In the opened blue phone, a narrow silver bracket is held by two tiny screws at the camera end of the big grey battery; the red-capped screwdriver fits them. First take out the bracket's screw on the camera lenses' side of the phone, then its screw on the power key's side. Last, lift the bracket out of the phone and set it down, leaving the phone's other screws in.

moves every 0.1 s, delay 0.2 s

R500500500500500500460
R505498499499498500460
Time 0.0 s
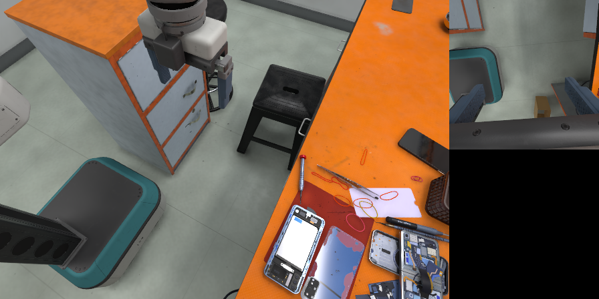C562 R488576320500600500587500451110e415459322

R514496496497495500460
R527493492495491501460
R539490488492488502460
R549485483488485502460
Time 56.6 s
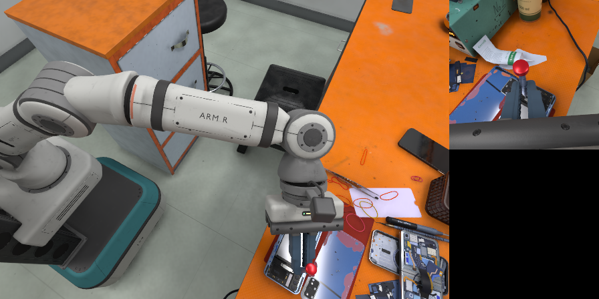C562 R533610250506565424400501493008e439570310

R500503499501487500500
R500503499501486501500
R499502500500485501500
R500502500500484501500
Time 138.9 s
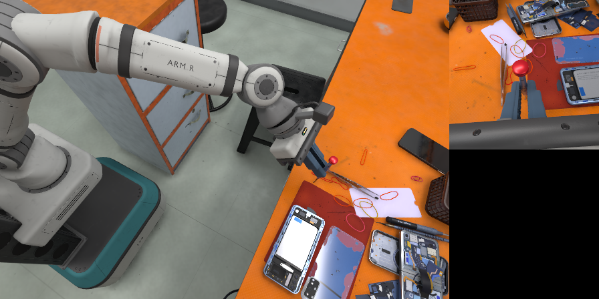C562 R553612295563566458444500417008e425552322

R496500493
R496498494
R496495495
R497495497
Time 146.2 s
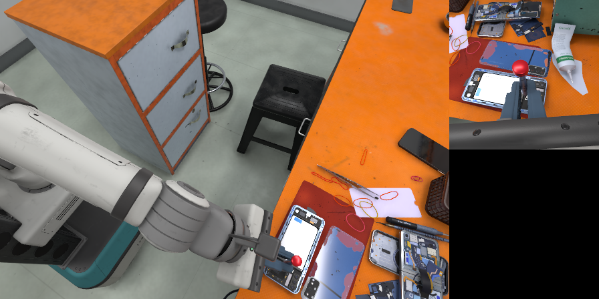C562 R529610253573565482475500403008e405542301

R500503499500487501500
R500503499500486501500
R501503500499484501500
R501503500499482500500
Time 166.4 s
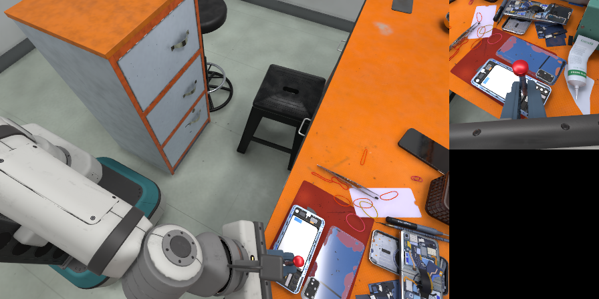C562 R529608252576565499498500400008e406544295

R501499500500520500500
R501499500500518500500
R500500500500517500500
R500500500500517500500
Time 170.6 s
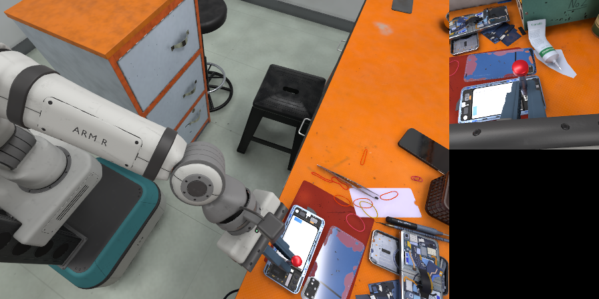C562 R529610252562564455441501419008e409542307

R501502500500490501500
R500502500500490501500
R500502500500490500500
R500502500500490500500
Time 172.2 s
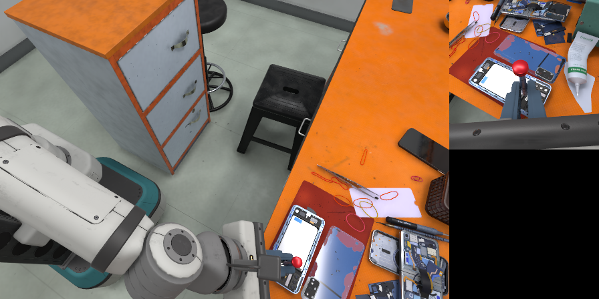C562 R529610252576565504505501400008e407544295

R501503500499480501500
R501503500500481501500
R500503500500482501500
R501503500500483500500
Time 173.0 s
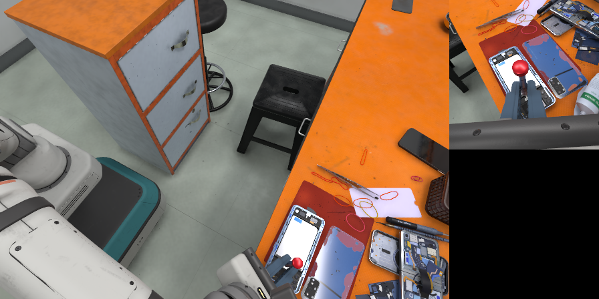C562 R529610252563565543556500417008e417558281

R501503501500486501500
R501503501499487501500
R501503501500492500500
hold
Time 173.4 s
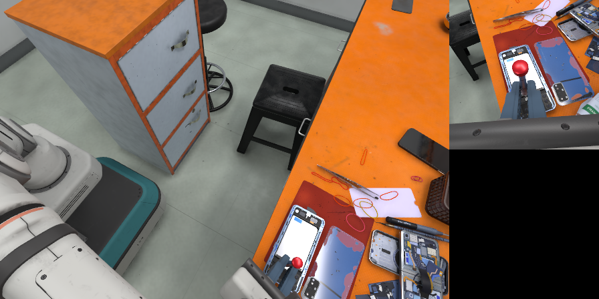C562 R529610253554565554570500429008e421565277

hold
hold
R501500501
R501497500500502500500
R502495501500515500500
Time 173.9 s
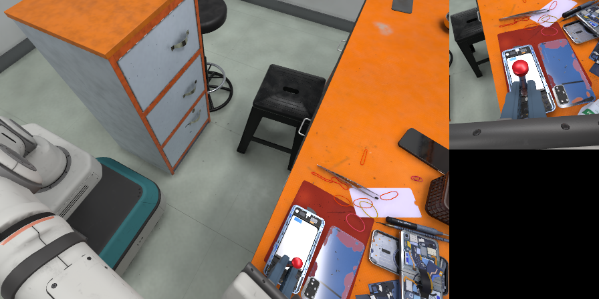C562 R529610252552564556573500432008e423569275

R501495501499529500500
R499495501499540500500
R499498499499545500500
R498498500499542500500
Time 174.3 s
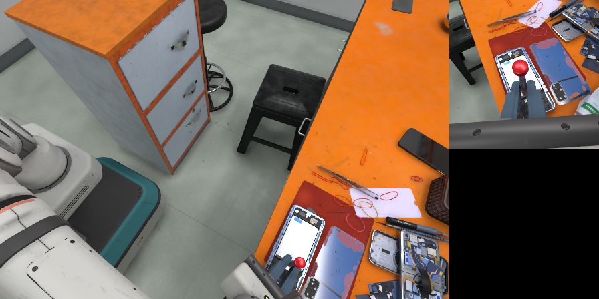C562 R529608253562564545558500418008e417559280

R499498500499535500500
R499499499500531501500
R500499500500528500500
R500498500500523499500
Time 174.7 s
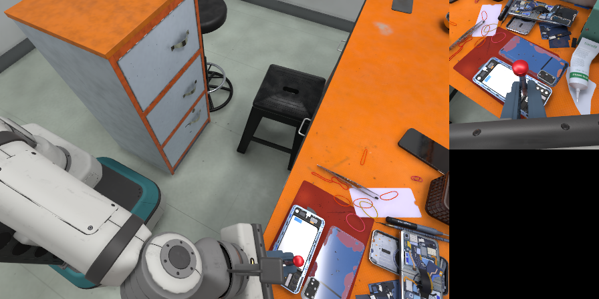C562 R529608252576565499498500400008e406543298

R501499500500519500500
R500500500500518500500
R500500500500517500500
R500500500500517500500
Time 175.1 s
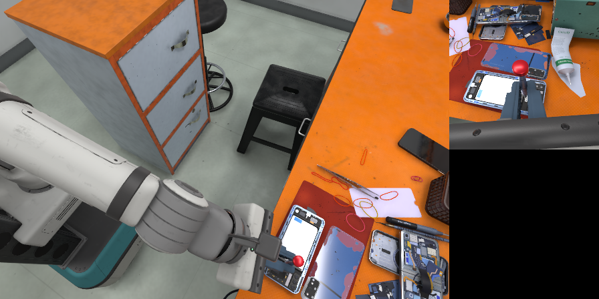C562 R529608252572565477470500405008e405541302

R500500499500518500500
R500501499500522500500
R500500499500527500500
R500499499500529499500
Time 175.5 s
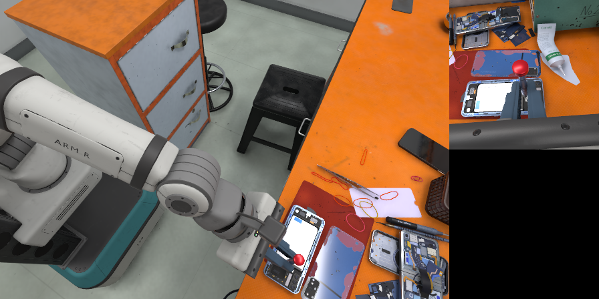C562 R529608253564565460447500415008e407541306

R500500499499533499500
R500501498499540500500
R501503500500544500500
R500504500500542499500
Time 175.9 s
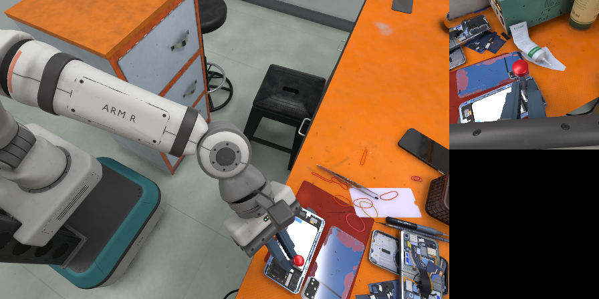C562 R529608252543565438418500443008e415546310

R499503501499536500500
R499502501499522500500
R499502501500509500500
R498499499
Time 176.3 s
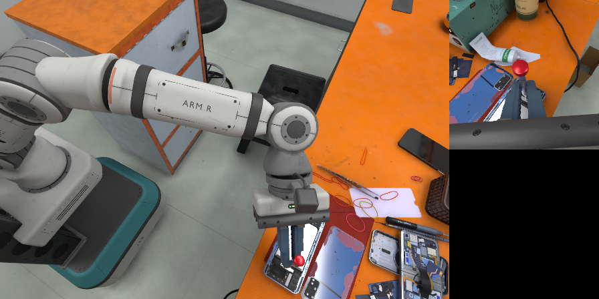C562 R529609252502565424400500497008e435565311

hold
hold
hold
hold
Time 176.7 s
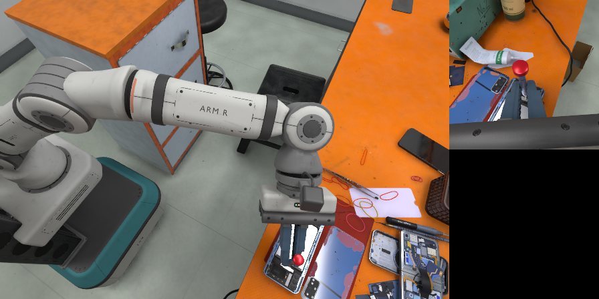C562 R528609253496565424400500505008e438569311

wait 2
R500503500
R500505500500499500500
R500504500500495500500
R500503500500490501500
R499503500501487501500
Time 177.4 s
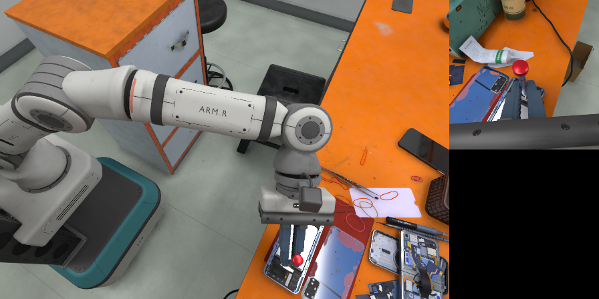C562 R528610253497565424400501504008e438569311

R499503500501486501500
R499503500501486501500
R500503500501485501500
R500503500501484501500
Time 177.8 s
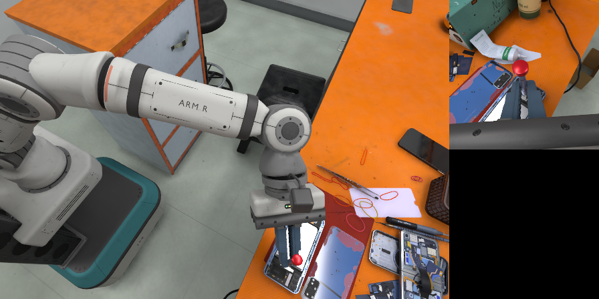C562 R528610253511564424401500486008e432560312

R500502500501483501500
R500502500501483501500
R500502500501482501500
R500502500500481500500
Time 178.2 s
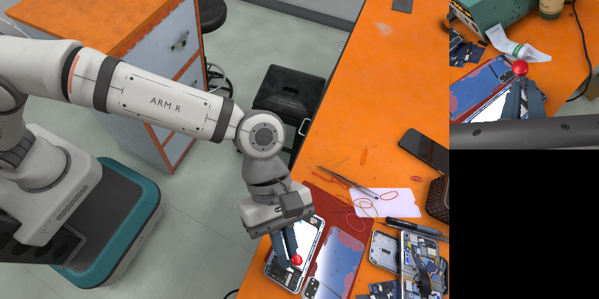C562 R528610252528565429407500464008e424552311

R500502500500480500500
R500502500500480501500
R500502500500480501500
R500502500501481501500
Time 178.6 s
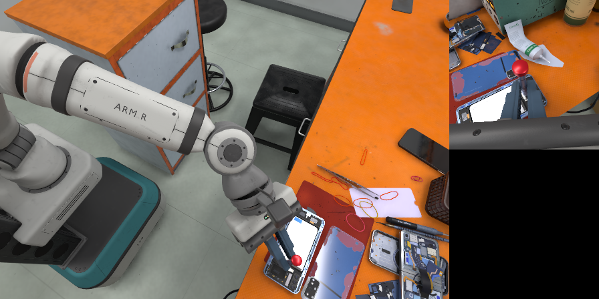C562 R529610252546564439420501440008e415546310

R500502500501483501500
R500502500500486501500
R500502500500487501500
R500502500500488501500
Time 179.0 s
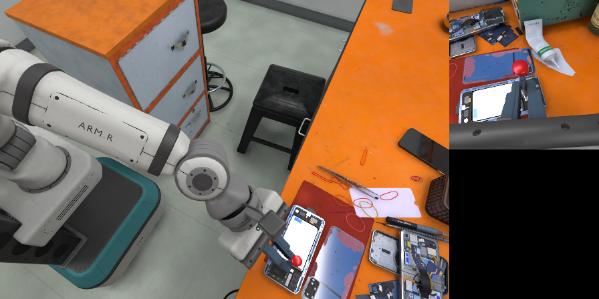C562 R529610252561565454439501420008e409542307

R500502500500489501500
R500502500500490501500
R500502500500490501500
R500502500500490500500
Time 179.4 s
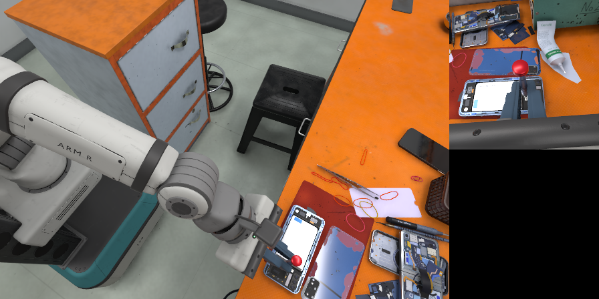C562 R529610252567565463452500413008e407541305

R500502499500490500500
R500502499499490501500
R501503499499490501500
R501503500500490501500
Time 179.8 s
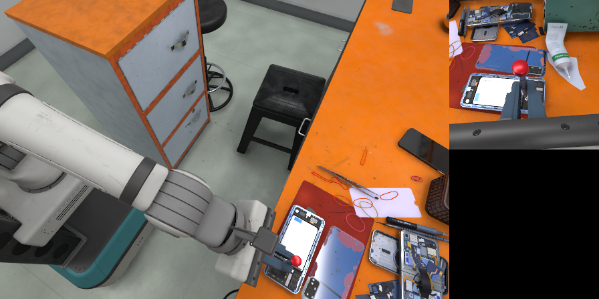C562 R529610252572564473465501407008e406541303

R500503500500490501500
R500503500500489501500
R500503500500488501500
R501503500500486501500
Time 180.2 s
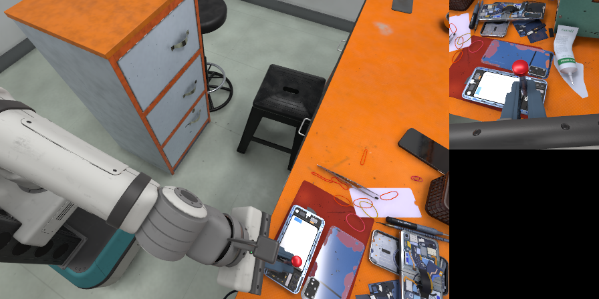C562 R529610252575564483478500402008e405541301

R501503500500484501500
R501503500500482500500
R500503499500481500500
R501503500500481501500
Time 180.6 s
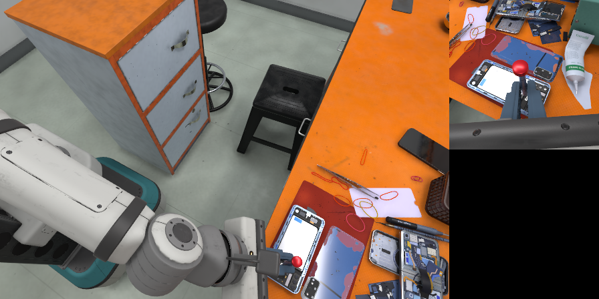C562 R529610252576565499499500400008e406543297

R501503500500480501500
R501503500499480501500
R501503500500481500500
R501503500500482500500
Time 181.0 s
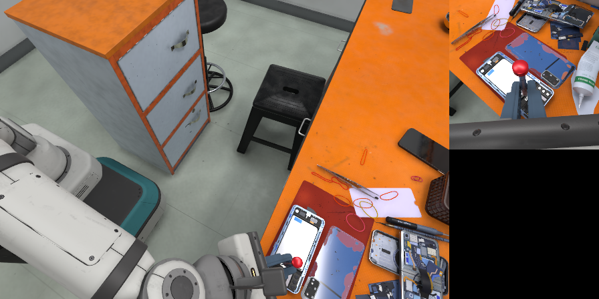C562 R529610252573565523530501405008e410549289

R501503500500483500500
R501503500499484500500
R501503501499485500500
R501503501500485500500
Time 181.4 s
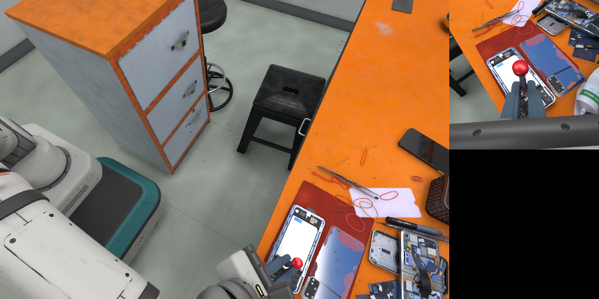C562 R529610252565564540552500415008e415556282

R500503501500485501500
R500503500500486501500
R501503501500488500500
R501503501500492500500
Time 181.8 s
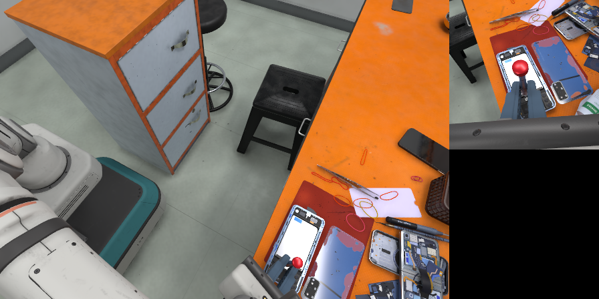C562 R529610253557565551567500425008e419563278

hold
hold
R501500501
R501497500500502500500
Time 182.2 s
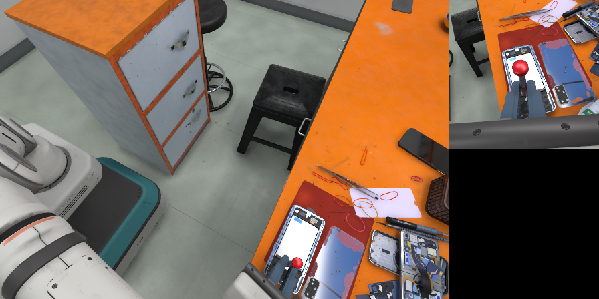C562 R529610253552564556573500432008e423569275

R502495500500515500500
R501495500500529500500
R499495502499540500500
R498498500499545500500
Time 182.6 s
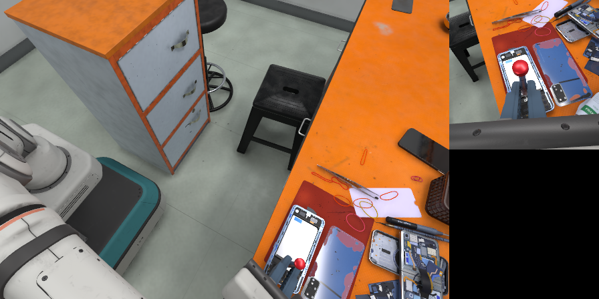C562 R529609252559564549563501423008e421565277

R498497500499542500500
R499499499499535500500
R500500499499531501500
R499499500500528500500
